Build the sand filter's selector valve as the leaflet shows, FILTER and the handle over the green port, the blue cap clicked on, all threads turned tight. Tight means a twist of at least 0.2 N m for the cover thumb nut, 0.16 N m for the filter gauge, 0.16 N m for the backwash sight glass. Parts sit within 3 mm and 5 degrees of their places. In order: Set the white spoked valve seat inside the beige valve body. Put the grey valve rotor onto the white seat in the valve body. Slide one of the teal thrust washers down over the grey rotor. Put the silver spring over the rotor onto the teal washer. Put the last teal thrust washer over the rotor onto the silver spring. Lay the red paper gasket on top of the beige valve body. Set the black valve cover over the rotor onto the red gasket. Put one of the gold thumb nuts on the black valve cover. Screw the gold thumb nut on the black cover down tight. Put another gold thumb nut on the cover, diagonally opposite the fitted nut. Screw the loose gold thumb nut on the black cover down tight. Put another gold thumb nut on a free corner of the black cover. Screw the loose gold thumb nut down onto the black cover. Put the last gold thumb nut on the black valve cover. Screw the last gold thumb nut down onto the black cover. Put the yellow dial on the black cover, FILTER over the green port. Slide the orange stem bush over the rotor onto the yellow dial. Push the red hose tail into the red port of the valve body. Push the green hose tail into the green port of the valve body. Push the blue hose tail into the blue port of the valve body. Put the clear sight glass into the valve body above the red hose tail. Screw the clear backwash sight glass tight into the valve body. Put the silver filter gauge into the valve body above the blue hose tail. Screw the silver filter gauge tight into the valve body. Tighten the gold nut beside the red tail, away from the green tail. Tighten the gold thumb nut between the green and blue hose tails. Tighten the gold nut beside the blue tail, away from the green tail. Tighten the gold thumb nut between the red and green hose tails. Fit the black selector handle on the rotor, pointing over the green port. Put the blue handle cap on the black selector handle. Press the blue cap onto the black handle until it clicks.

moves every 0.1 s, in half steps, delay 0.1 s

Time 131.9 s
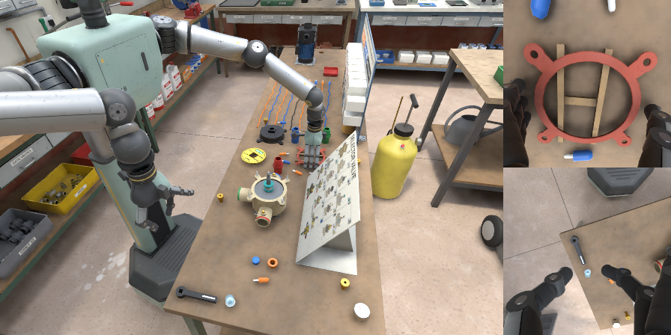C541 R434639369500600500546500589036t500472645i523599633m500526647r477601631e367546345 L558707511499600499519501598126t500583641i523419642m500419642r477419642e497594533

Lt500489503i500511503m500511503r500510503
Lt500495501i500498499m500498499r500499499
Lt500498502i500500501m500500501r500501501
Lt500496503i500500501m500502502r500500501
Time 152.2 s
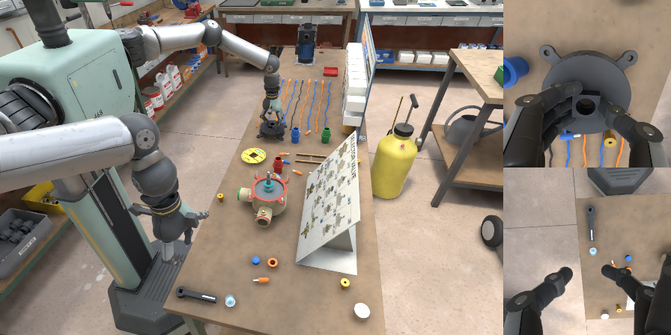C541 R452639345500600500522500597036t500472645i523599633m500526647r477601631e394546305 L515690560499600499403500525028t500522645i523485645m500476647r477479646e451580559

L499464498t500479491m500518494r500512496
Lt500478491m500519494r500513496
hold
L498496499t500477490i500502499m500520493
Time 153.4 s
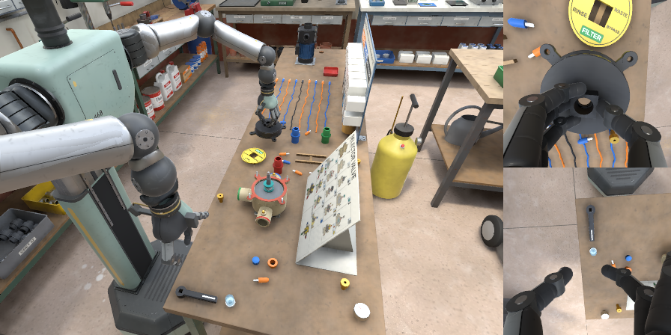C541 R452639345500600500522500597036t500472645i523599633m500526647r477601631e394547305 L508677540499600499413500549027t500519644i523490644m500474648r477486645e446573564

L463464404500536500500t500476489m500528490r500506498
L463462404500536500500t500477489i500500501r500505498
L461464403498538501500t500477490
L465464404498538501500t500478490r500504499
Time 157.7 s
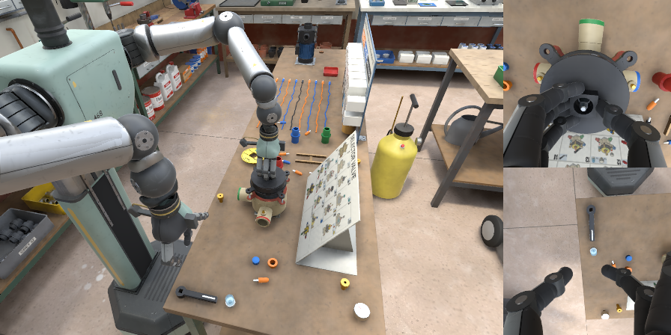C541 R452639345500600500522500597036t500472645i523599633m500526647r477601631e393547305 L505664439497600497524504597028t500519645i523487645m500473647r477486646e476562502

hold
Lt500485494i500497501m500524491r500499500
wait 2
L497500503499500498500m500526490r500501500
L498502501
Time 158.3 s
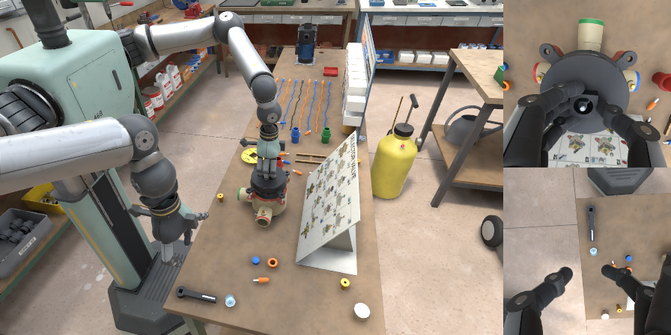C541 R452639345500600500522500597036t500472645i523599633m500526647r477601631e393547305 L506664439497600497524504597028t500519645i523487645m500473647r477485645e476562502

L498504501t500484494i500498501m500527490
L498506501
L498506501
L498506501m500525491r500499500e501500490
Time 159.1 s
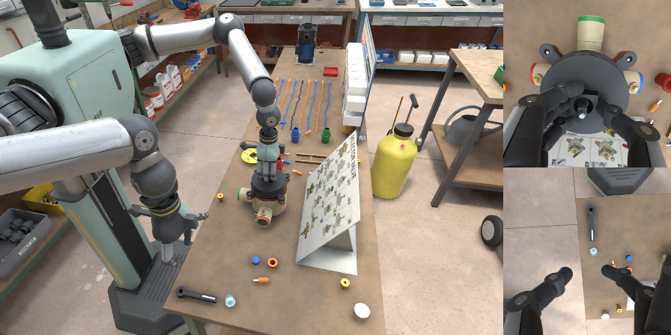C541 R452639345500600500522500597036t500472645i523599633m500526647r477601631e394546305 L505668439498600497524504597028t500519645i523487645m500473647r477485645e476563502

hold
L498504501
L498512501
L498516501
L497514503t500488496m500520494
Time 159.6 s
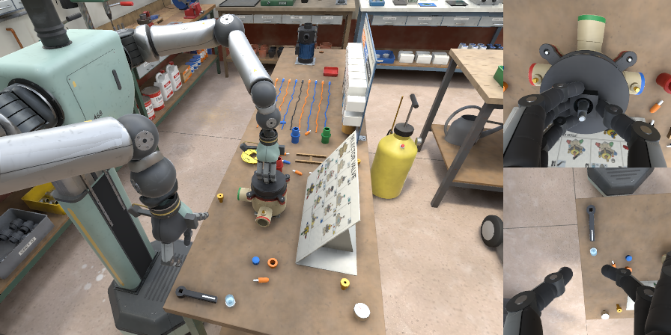C541 R452639345500600500522500597036t500472645i523599633m500526647r477601631e394546305 L505669439498600496524504597028t500519645i523487645m500473647r477485645e477564502

Lt500496499i500499500m500507498
L497500503t500501500m500499500
Lr500499500
Lt500501500i500498500r500498500
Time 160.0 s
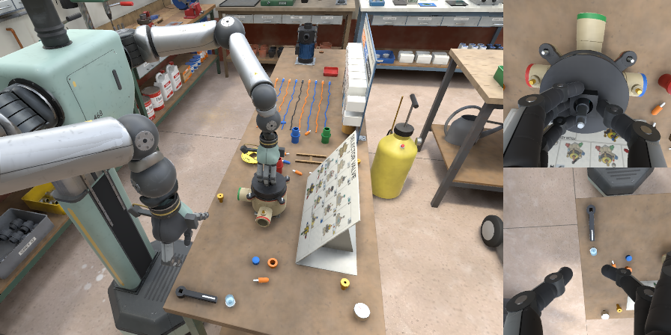C541 R452639345500600500522500597036t500472645i523599633m500526647r477601631e394546305 L506671439498600496524504597031t500520645i523487645m500472648r477485645e477565501

Lt500501500m500499500
Lt500503500i500495500m500498500r500496500
Lt500509500i500488501m500494500r500489501
Lt500514500i500480501m500491499r500483501
Lt500517500i500476501r500479501
Lt500515499i500478500m500496499r500479500
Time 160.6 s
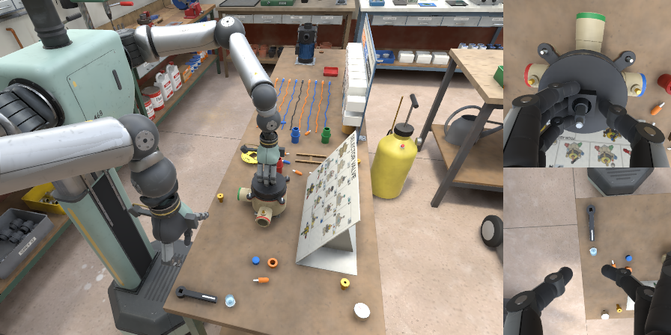C541 R452639345500600500522500597036t500472645i523599633m500526647r477601631e394546305 L506671440498600497523504597042t500526645i523479645m500466647r477480645e477565502

Li500486500m500500499r500482500
Lt500502500i500501501m500502500r500497501
Lt500496501i500507501m500503500r500505501
Lt500495501m500503501r500508501
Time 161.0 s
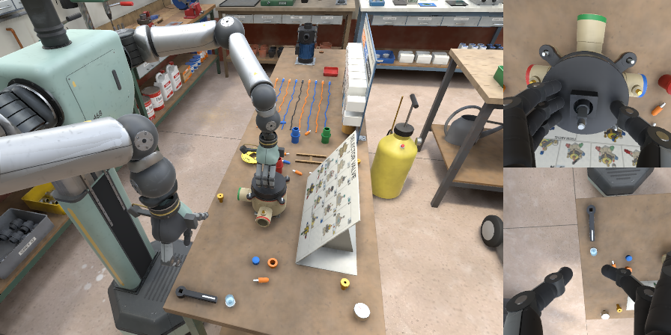C541 R452639344500600500522500597036t500472645i523599633m500526647r477601631e393546305 L505671439498600496524504597058t500539644i523460646m500463646r477459646e477565501

Li500505500m500503500r500506500
Lt500497500m500503500
hold
Lt500498500r500501500
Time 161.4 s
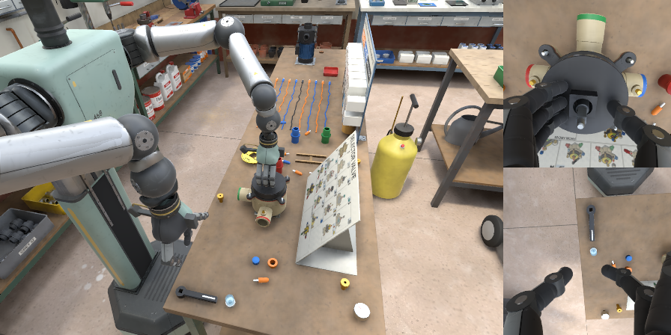C541 R452639345500600500522500597036t500472645i523599633m500526647r477601631e394546305 L505671439498600496524504597049t500534645i523467647m500467647r477467647e477565501

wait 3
L499482502
L498464501
L498452501
L498448501
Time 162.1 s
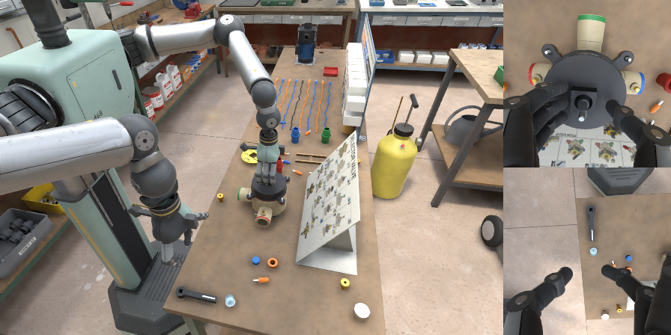C541 R452639345500600500522500597036t500472645i523599633m500526647r477601631e394546305 L505668439498600496524504597048t500533645i523467647m500467647r477468647e476563502

L497448503
L498452501
L499470502
L499488502
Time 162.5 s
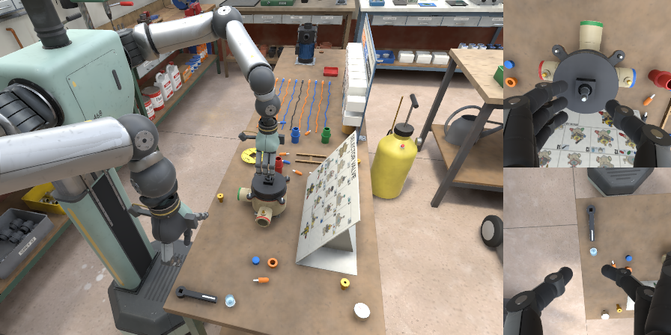C541 R452639345500600500522500597036t500472645i523599633m500526647r477601631e394546305 L505657439498600496524504597048t500533645i523467647m500467647r477468647e476558504

hold
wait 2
Lt500501500
Lt500507502i500491502m500494502r500490502
Lt500520504i500471502m500481503r500470501
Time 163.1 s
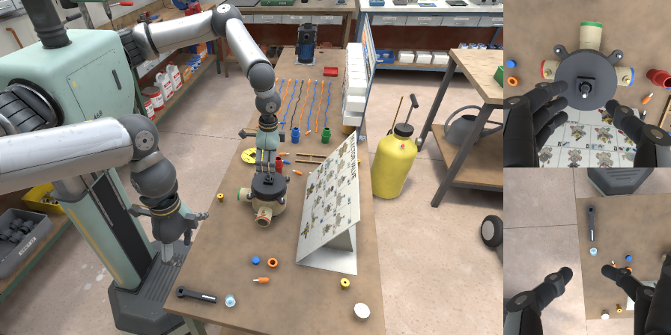C541 R452639345500600500522500597036t500472645i523599633m500526647r477601631e394546305 L505656439498600496524504597048t500533645i523467647m500467647r477468647e475557504

Lt500534502i500449495m500467502r500446493
Lt500533499i500442483m500465498r500440481
Lt500527496i500457481r500458482
Lt500516496i500477486m500487497r500482489
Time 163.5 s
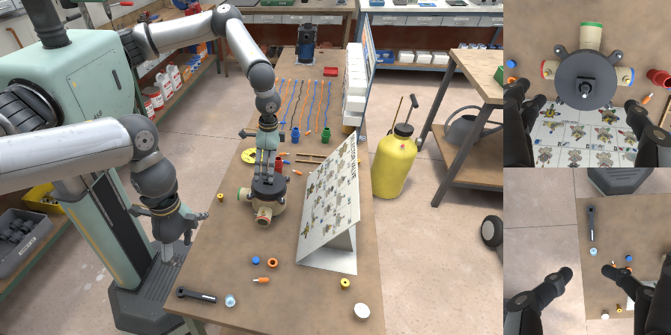C541 R452639345500600500522500597036t500472645i523599633m500526647r477601631e394546305 L505656439498600496524504597112t500563648i523414641m500434649r477412639e475557504

Li500490492r500492494
Li500495496r500495496
L495500503t500498500m500502500r500496497
L484506504500504500500t500491500m500506500
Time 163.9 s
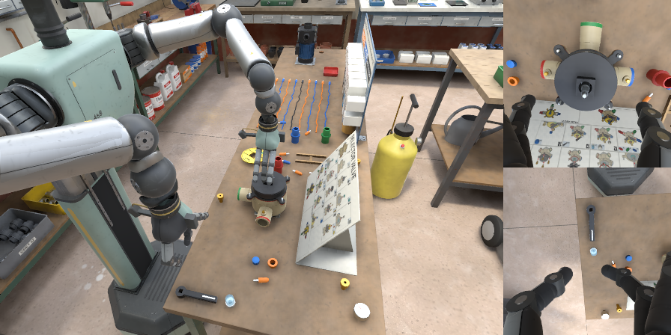C541 R452639345500600500522500597036t500472645i523599633m500526647r477601631e394546305 L505656439498600496524504597126t500574645i523398630m500426647r477398630e475557504

L471514507500508500500t500488500m500509500e499498502
L465518507500510500500t500489499m500510499e500502508
L463518509500512500500t500492499m500510499
L456522509500514500500t500494500m500510500
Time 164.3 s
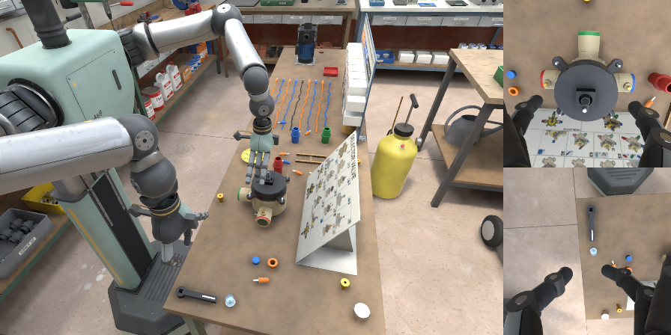C541 R452639345500600500522500597036t500472645i523599633m500526647r477601631e394546305 L500659440498600497530504595108t500562645i523397629m500437647r477397629e475557506

L452526510501514498500t500494500m500510500
L452526510501514498500t500494500m500511500
L452526510500516500500t500494500m500512500
L450528510500516500500t500493500m500512500
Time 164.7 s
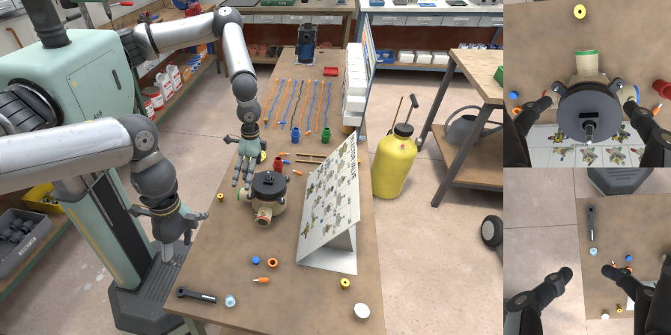C541 R452639345500600500522500597036t500472645i523599633m500526647r477601631e394546305 L490665442499600497540503592089t500556645i523397629m500449646r477397629e475560508

L449528512500516500500t500493500m500512500
L449526512500516500500t500492500m500512500e501510498
L450526510500516500500t500492500m500512500
L450528510500516500500t500491499m500511500
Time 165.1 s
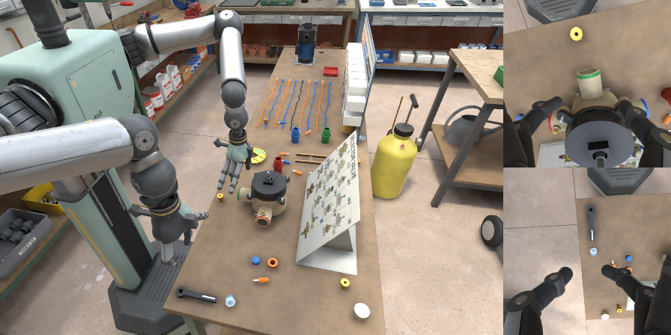C541 R452639345500600500522500597036t500472645i523599633m500526647r477601631e394546305 L480671444499600498551503586069t500549645i523397629m500463647r477397629e476562510

L450528510500514500500t500491500m500505500
L454526511500514500500t500491500m500504500
L454526511500516500500t500491500
L454526509500514500500t500490500m500502500
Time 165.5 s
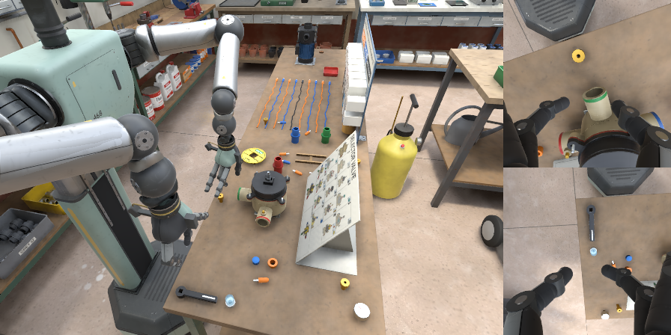C541 R452639345500600500522500597036t500472645i523599633m500526647r477601631e394547305 L469677445499600498560502580052t500540645i523397629m500470647r477397629e476566510

L459524508501514498500t500496499m500508498
L465524509502512499500t500482495i500503502m500529490r500503502e502512484
L469522507500510500500t500498500i500501500m500499500r500500499e502512486
L474518506500508500500t500498500m500497501r500499499
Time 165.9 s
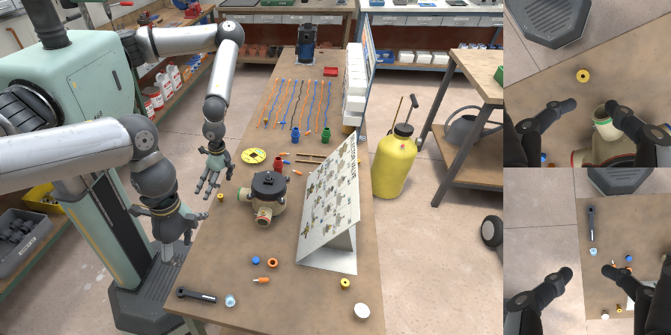C541 R452639345500600500522500597036t500472645i523599633m500526647r477601631e394547305 L461683447499600499568501574025t500529643i523399630m500485643r477399631e476570508

L478518507500508500500t500503502i500498498m500484505
L482520506m500492502
L489518503i500499500
L495516503
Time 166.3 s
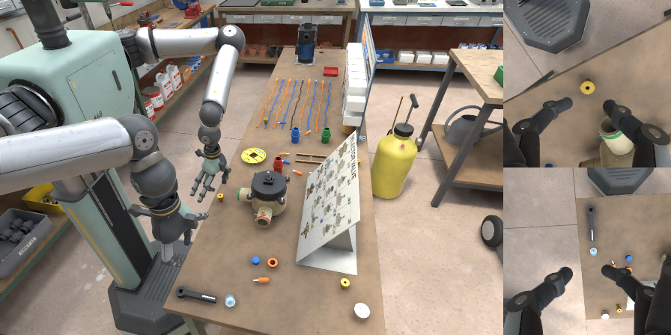C541 R452639345500600500522500597036t500472645i523599633m500526647r477601631e394547305 L457687448499600499571501570039t500530645i523398629m500473647r477397629e477573506

L497516503
L498510501
hold
hold
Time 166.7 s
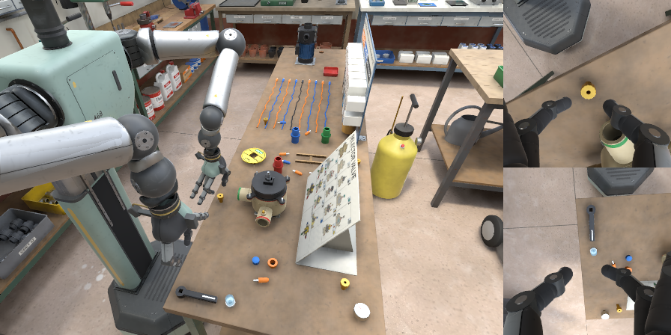C541 R452639345500600500522500597036t500472645i523599633m500526647r477601631e394547305 L457690448499600499571501570040t500530645i523397629m500472647r477397629e477575506

hold
L499518502
L501536502500502500500
L501544502
L502542501
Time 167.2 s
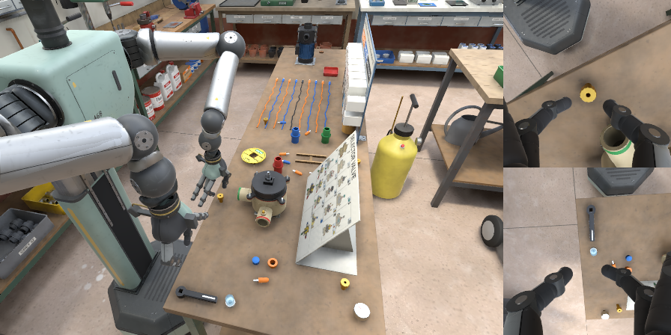C541 R452639345500600500522500597036t500472645i523599633m500526647r477601631e394547305 L457694448499600499571501570040t500530645i523397629m500472647r477397629e476578505

L499530502
L499516502
L499506502
Le501494496
